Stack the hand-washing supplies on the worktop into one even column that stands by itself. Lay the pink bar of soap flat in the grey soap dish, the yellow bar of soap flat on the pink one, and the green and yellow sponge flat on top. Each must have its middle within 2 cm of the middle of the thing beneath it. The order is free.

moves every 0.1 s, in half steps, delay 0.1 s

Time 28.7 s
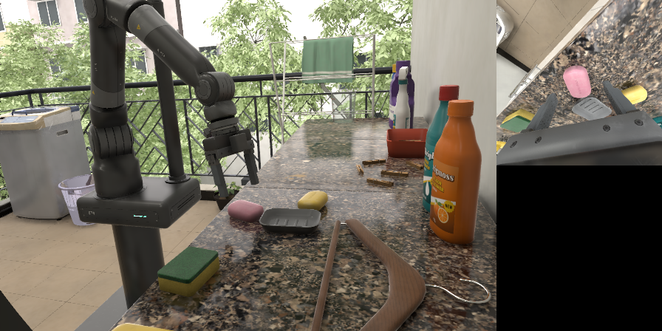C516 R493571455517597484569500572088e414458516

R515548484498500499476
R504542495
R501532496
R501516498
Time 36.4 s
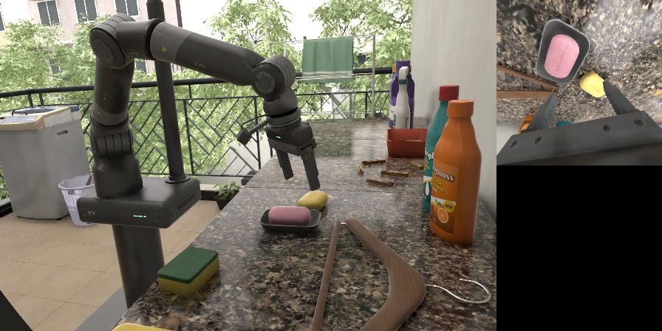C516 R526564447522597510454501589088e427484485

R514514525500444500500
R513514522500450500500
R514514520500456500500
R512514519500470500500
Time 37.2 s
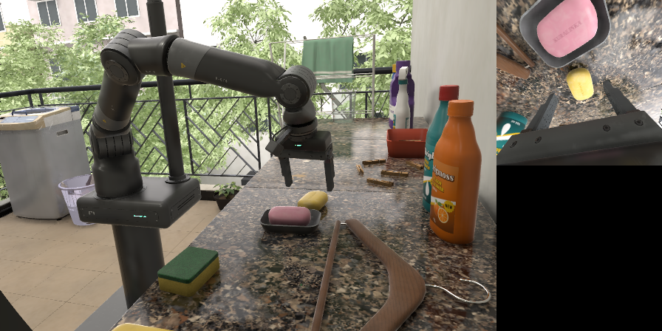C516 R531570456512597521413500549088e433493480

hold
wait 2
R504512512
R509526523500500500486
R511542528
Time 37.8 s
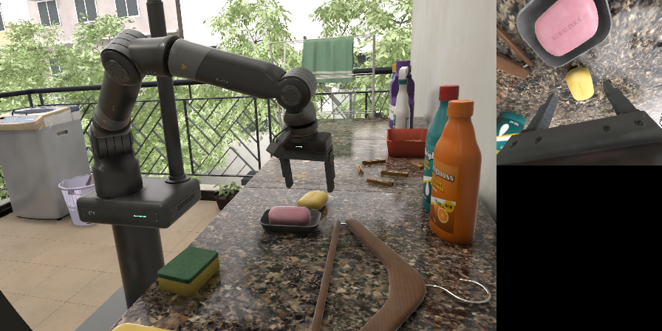C516 R532572457512597521413500550088e434493480

R509548521500500500476
R507542515
R505530510
R502516505
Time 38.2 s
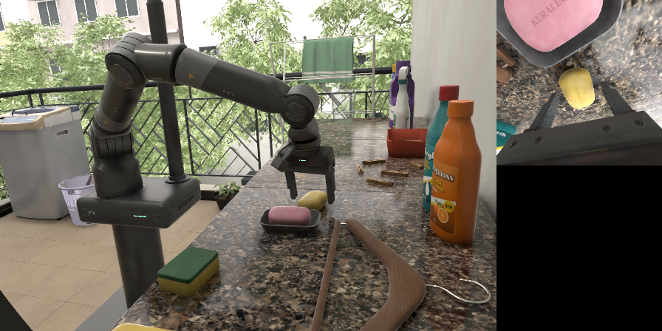C516 R534580461512597521413500550076e436495480

hold
hold
R498498499500500500485
hold
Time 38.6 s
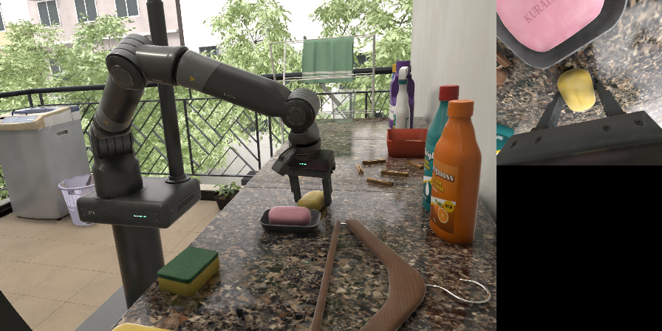C516 R534582461512597521413500550060e436496480

hold
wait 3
R500484500
R499466497500502500500
R497446492500510500500
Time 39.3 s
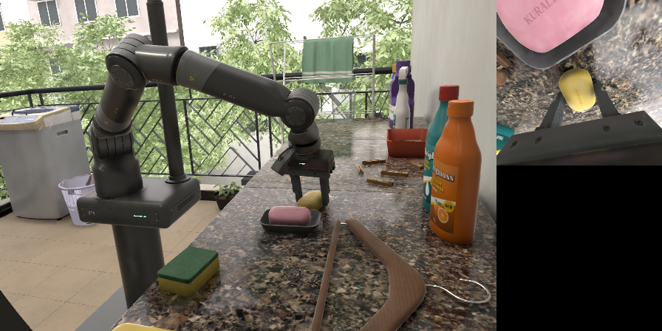C516 R534581461512597521413500550054e436496480

R492436486500522500500
R491438484500538500500
R490450481500552500500
R489462479500560500500
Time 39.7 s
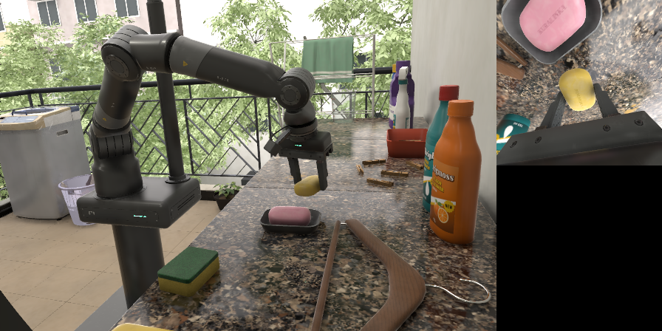C516 R532570459515597519421500562054e433490483

R485466473500560500500
R481472467500560500500
R477480464500560500500
R474488460500560500500
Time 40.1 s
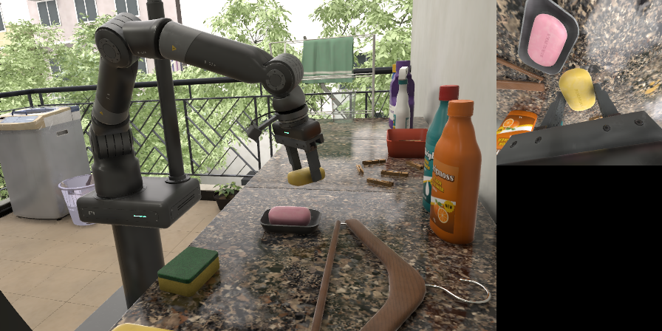C516 R530563454521597511453500588054e429482488

R474492460500560500500
R474498460500560500500
R474500460500558500500
R473506460500554500500
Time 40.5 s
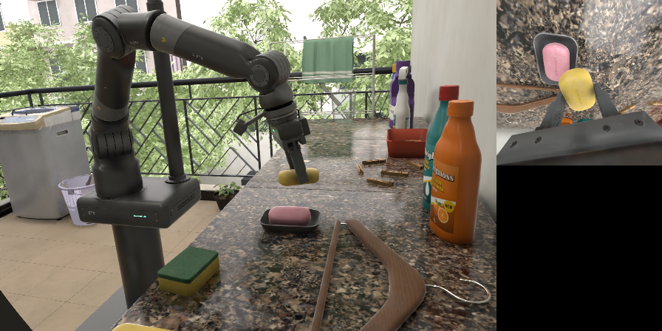C516 R525562446524597502493500600054e427477492

R473508460500546500500
R477518465500528500500
R481522476500512500500
R488518487
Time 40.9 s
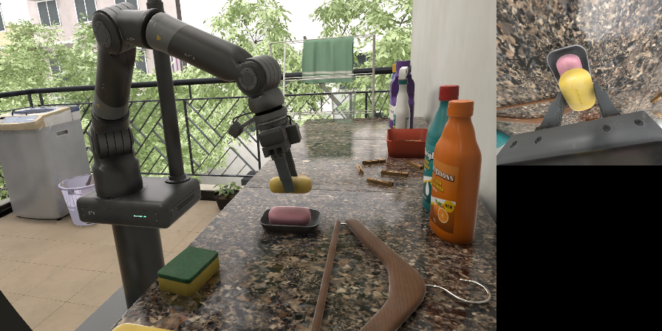C516 R520564438524597495524499597054e426476493

hold
hold
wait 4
R500502500
R501504498
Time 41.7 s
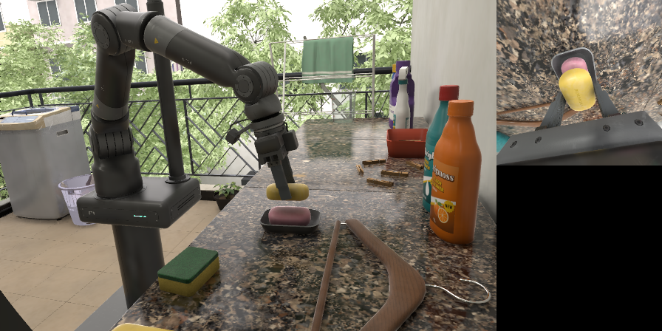C516 R518566437524597495525499597054e426476492

R501508498
R501508498
R500510500
R500508500
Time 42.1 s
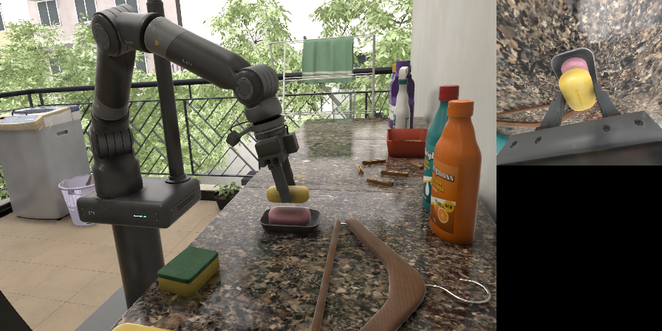C516 R518568436524597495525499597054e426477492

R502508501
R500508500
R500510500
R500508500
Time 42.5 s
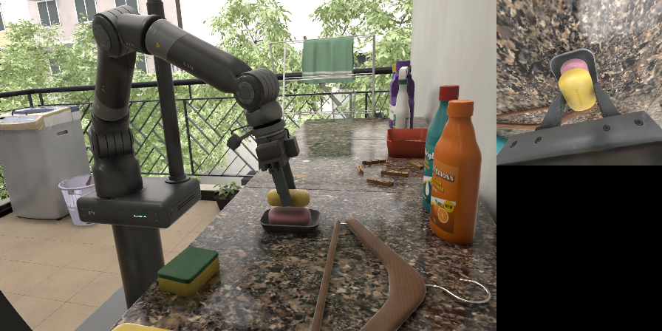C516 R518570436524597495525499597054e427478491

R500508500
hold
R500504500
R500502500
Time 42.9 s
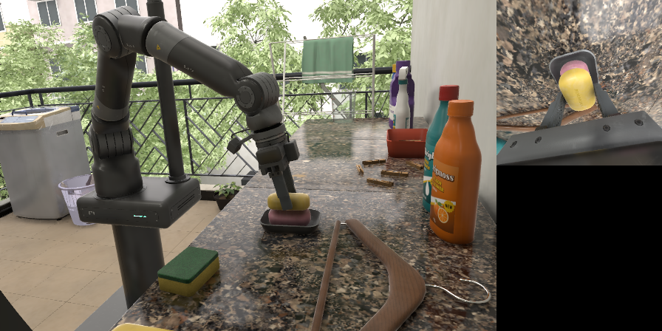C516 R518571436524597495525499597054e427478491

R500504500
hold
R499504502
hold
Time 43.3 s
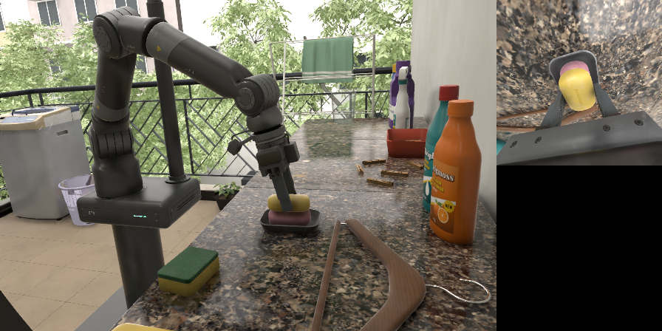C516 R518572436524597495525499597054e427478491

R500498500
hold
hold
hold
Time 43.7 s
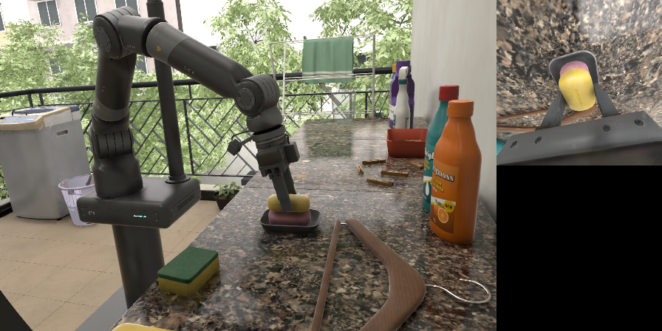C516 R518572436524597495525499597054e427478491

hold
hold
R500500500500500500522
hold
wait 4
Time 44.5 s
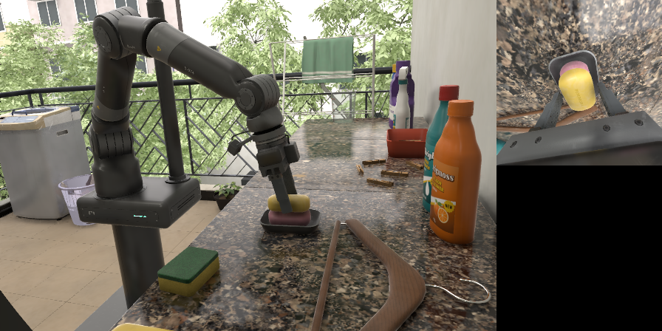C516 R518572436524597495525499597073e427478491

hold
hold
R497486501500500500521
R496468500
R490444498
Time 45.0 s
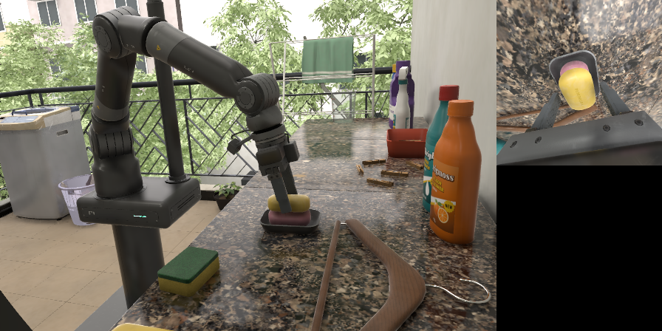C516 R518571436524597495525499597076e427478491

R483432489500496500500
R462440466500482500500
R442460444500466500500
R432486431500452500500
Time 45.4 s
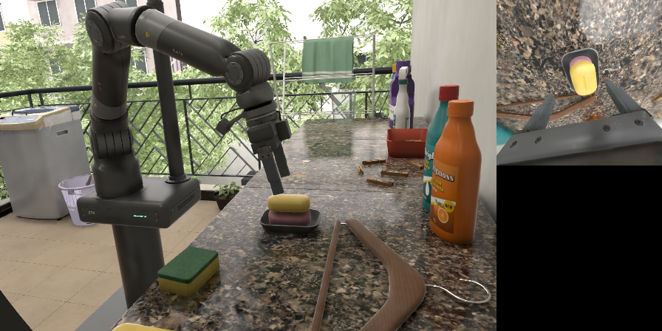C516 R513559432524597496518500598097e423475492

R435500435500442500500
R436512433500440500500
R437512435500440500500
R437514435500440500500
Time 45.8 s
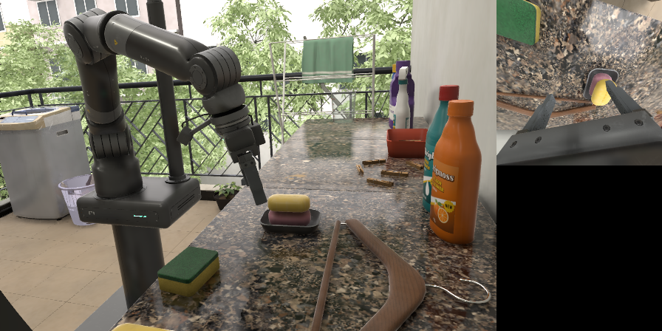C516 R500559419524597505479500598097e414480482

R437514435500438500500
R437514435500440500500
R437514435499440502500
R437516435499440502500
